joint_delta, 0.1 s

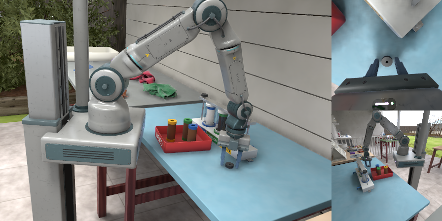R joints 3 46 10 114 -18 22 -55, 514 41 19, -1 0 -100, 97 -24 -1, 45. Torso joints 545. Base. Camera 240 -913 557, 1 94 -34, 100 1 7

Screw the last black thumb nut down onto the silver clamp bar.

R496506495499501494507500
